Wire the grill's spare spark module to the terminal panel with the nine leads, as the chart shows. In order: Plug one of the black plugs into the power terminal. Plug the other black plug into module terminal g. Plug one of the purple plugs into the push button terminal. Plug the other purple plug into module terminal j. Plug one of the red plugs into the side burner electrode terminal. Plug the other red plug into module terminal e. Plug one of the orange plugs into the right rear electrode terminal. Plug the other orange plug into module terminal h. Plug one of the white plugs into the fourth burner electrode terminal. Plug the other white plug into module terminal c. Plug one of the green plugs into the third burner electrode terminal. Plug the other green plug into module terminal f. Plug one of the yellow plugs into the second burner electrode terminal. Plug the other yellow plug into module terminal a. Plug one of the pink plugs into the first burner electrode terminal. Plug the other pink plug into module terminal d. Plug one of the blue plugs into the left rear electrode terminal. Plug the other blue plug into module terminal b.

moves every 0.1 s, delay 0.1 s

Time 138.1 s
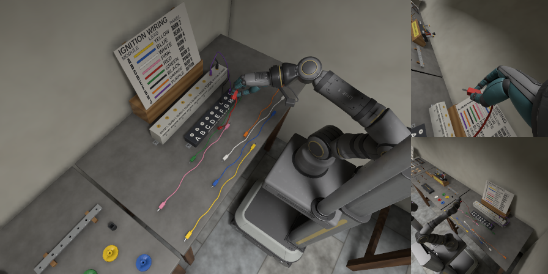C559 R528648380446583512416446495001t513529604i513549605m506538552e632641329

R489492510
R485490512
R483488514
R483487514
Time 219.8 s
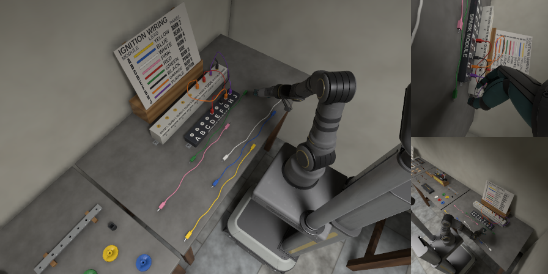C559 R571727451494572569400492500016t513519604i513559605m506536562e596632372

R530509509495522499500
R531509509495522499500
R531510509494521500500
R531509510494521500500
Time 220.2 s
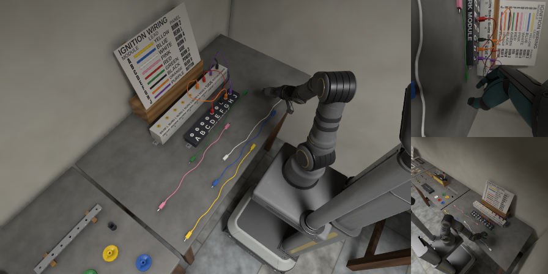C559 R583730454513577563404494527016t513519604i513559605m506536562e597632372

R530509510495521499500
R530509510495521499500
R529512510495520499500
R527514511496517500500
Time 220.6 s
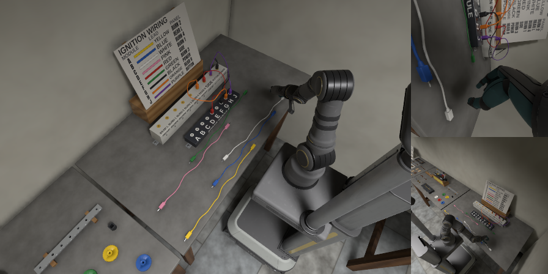C559 R593734457527580553413497549016t513519604i513559605m506536562e597633375

R522517510497513500500
R517517509498509499500
R511515507499505499500
R506512505
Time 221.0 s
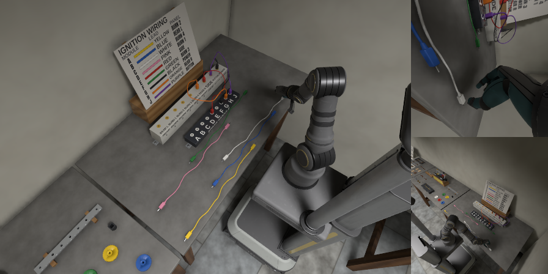C559 R603740460536582543424500565016t513519604i513559605m506536562e595636381

R502507503500501500500
hold
hold
hold
R502505502
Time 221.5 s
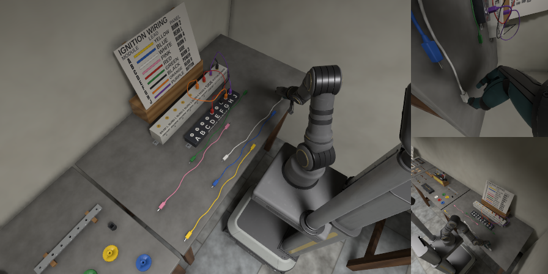C559 R604743461537582543425500566016t513519604i513559605m506536562e594638384

R505510504
R508516507499500501500
R509518508
R507516508
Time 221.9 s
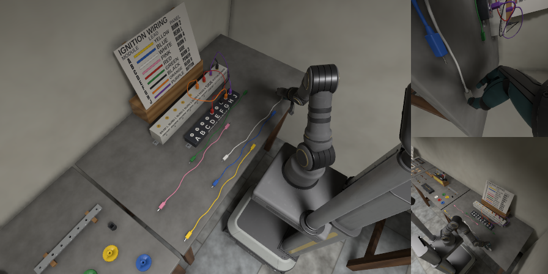C559 R606747463537583542425500566016t513519604i513559605m506536562e594640388

R505512506
R503506504
hold
hold
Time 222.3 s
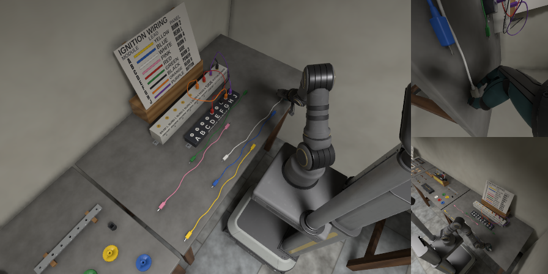C559 R608751465536583542425500566016t513519604i513559605m506536562e594644393

hold
Rt500503500i500497500
R499500500t500505500i500495500
Ri500495500
Rt500504500i500494500
Rt500504500i501494500
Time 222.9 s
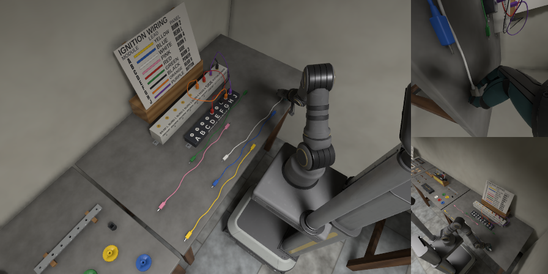C559 R608751465536583542425500566010t513523604i513555606m506536562e594644393

Rt500504500i501494500
Rt500504500i501494500
Ri500497500
Rt500508497i501491496m500500499
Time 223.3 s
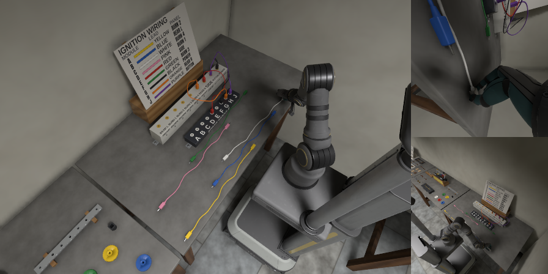C559 R608751465536583542425500566004t513527605i513550606m506536562e594644393

Rt501517494i503482492m500500498
Rt503524490i505477488m500500497
R500496500t503523490
R498491499t503524490m500500497
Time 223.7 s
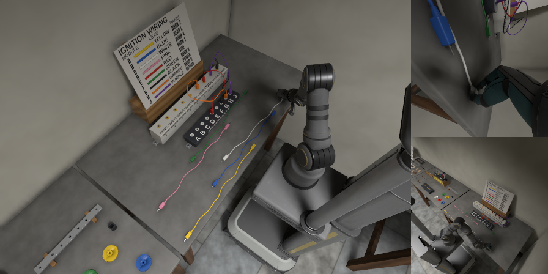C559 R608751465536583542425500566001t513528604i513548605m506536560e594644393

R494482497500499502500t503523490
R489475495499499504500m500500497
R481468492498499508500
R473464490497498512500
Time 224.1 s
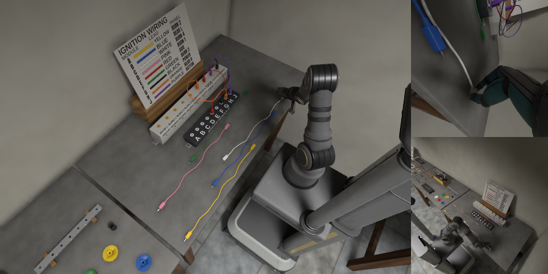C559 R606745464534584542424498565001t513528604i513548605m506536557e595640388

R465463487497498517500m500500497
R460463486496497520500
R457464485496497522500
R456464485495496522500
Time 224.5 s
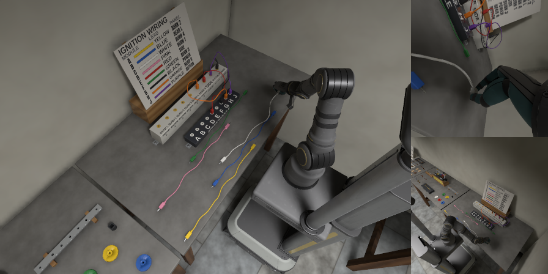C559 R594732459517590539424486564001t513528604i513548605m506536554e599633376

R456465485495497522500m500501499
R456465485495497523500
R456466485496497523500
R456466485496497523500
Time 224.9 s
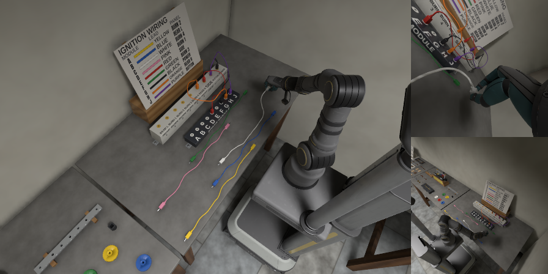C559 R577719454490593534428470562001t513528604i513548605m506537553e600630366

R456467486495496522500
R455468488495496521500
R455472492492497519500
R454477496490497517500
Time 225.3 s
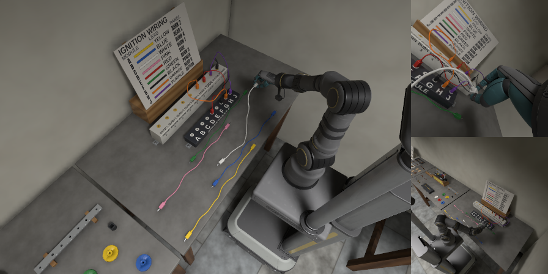C559 R560707448464589528436454562001t513528604i513548605m506537553e601629360

R453485503486498513500
R452492509483497510500
R451498513480497507500
R451500516479497506500
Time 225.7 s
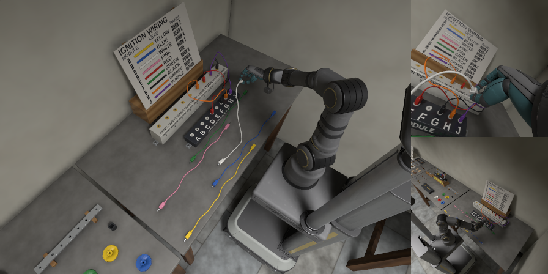C559 R545701447449585515442453566001t513528604i513548605m506537553e598629363

R451501516478497506500
R451501517478497506500
R451501516478497506500
R451502516479497506500
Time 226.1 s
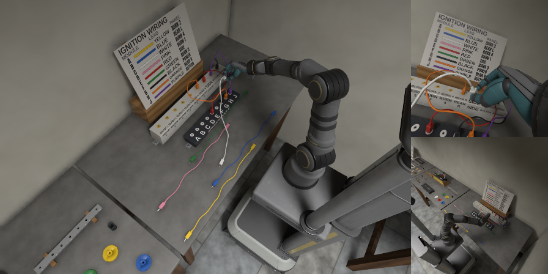C559 R525701452442580487441470575001t513528604i513548605m506537553e591634376

R451502516479497506500
R452503516479497505500
R454505514480497505500
R457510511482498504500
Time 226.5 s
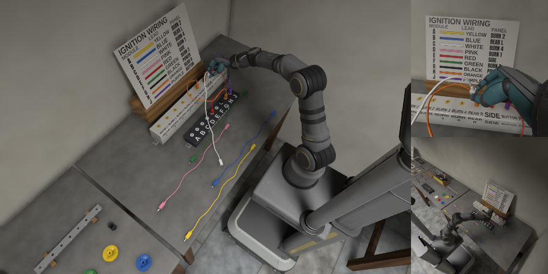C559 R507701457438570464439487578001t513528604i513548605m506537553e583644389

R464518506486499504500
R471526501491499503500
R479534496495500502500
R484538493498500501500
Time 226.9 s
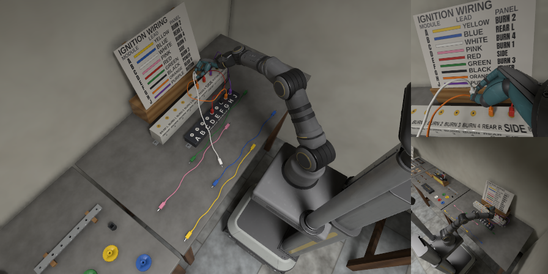C559 R494706459437560450438499578001t513528604i513548605m506537553e575656398

R489537492
R493532494
R496523496
R498515498t503523490i505477489
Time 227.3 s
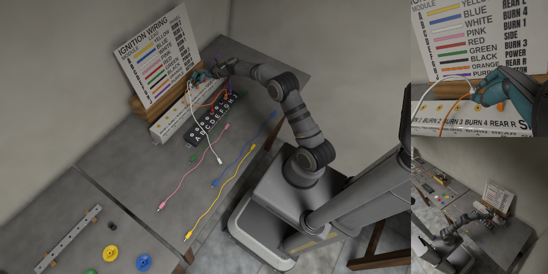C559 R488720456436557448437500578001t513528604i513548605m506537553e572662400

R500507500
hold
hold
hold
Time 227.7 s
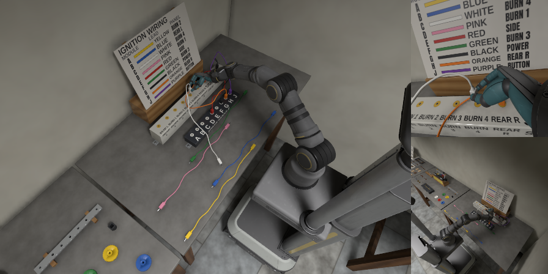C559 R487724456436558449437500578001t513529604i513548605m506537553e571664401

R500500500
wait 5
R498501500
R496503500
R497504500
R498504500
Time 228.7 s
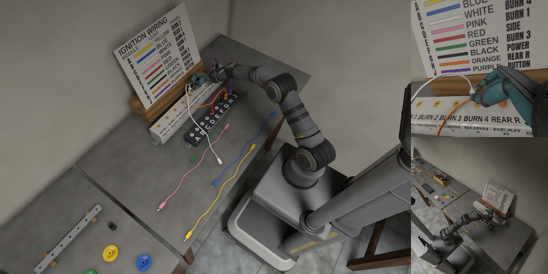C559 R487725456436558449437500578001t513529604i513548605m506537553e571664401

R500504500
R500505500
R500506500
R500506500501500500500
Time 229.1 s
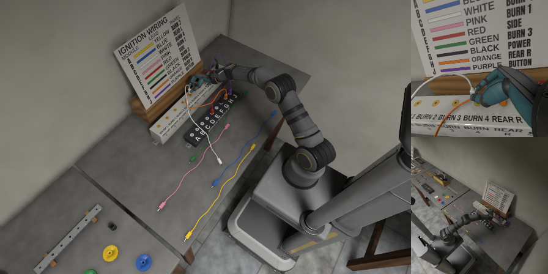C559 R486726456436558449437500578001t513529604i513548605m506537553e571665401

R500506500502500498500
R500507500504500495500
R500508500504500495500
R500509500
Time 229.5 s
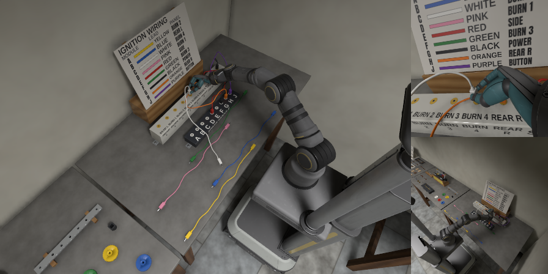C559 R486728456438560450437499578001t513529604i513548605m506537553e570665401

R500508500501500498500
hold
hold
R500505500
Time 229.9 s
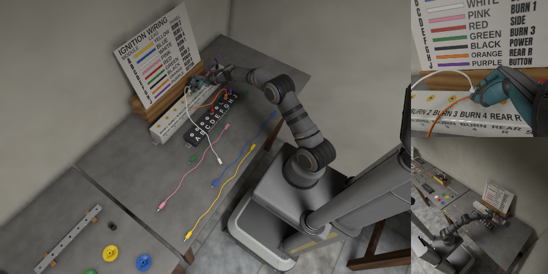C559 R486729456439563452437499578001t514529604i513548605m506537553e569665401

hold
hold
R499505501499494500500
R498505501499488500500
R498505502500483499500
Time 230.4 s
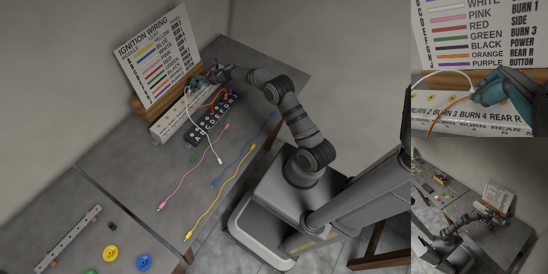C559 R486729456441563450434499575001t514529604i513548605m506537553e569666401

R498505501500482499500
R498505501500482499500
R498505500499483500500
R499505499499488499500
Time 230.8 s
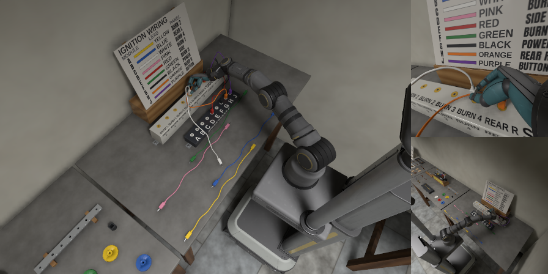C559 R486729456454564438420499560001t515529604i513548605m506537553e568679405

hold
hold
hold
R500505499500500500500
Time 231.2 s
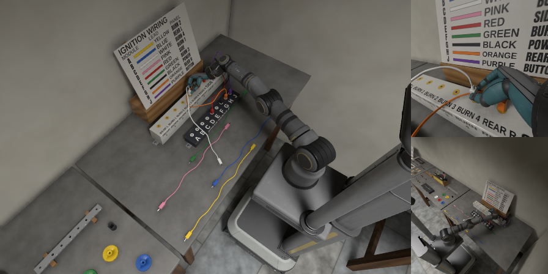C559 R486729456459563435415499553001t515529604i513548605m506537553e567691407

hold
hold
hold
R499502499
R499501500t500517494i503483493m500500502
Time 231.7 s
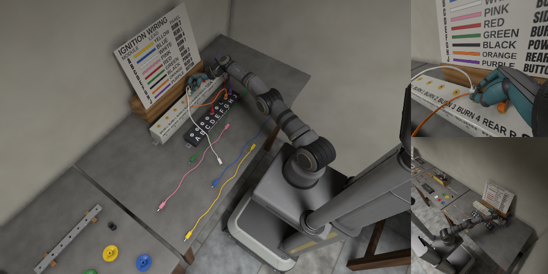C559 R486729456458563435415499553001t515529604i513548605m506537553e568690407

R499500500t499505498i501496498m499499506
R500499499t498496500i499506500
R500495498t498495500i499507500
R501490498t499495501i499507500m500500503
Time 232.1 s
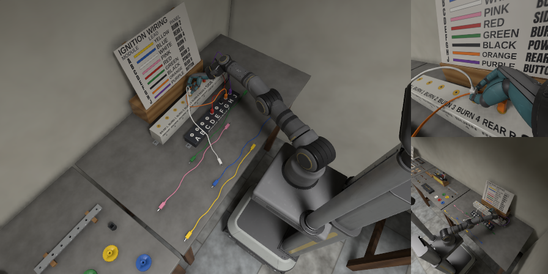C559 R486729456458563435415499553003t514527604i514550605m505536557e567690407

R501487499m500500504
R501488499t500499500i500501500
R501493499
Rt500501500
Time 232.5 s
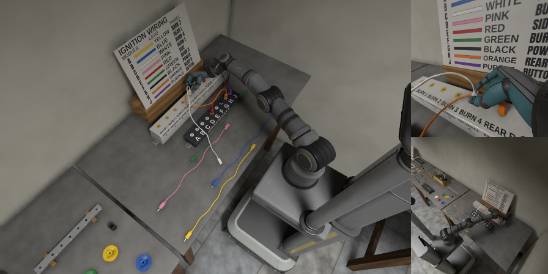C559 R486726455459563435415499553011t513523605i513556605m505536562e567686407

hold
R500499500
hold
Rt500503500i500498500
Rt500506500i500495500
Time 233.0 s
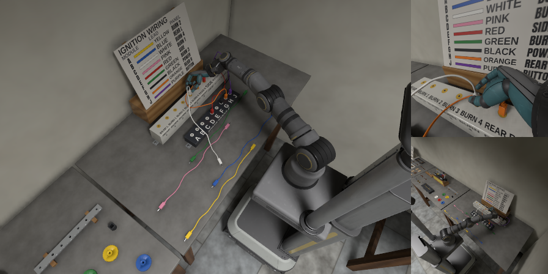C559 R486724455459563435415499553010t513524605i513556605m505536562e567685406

hold
Rt500505500i500495500
Rt500505500i501495500
Rt500505500i501495500
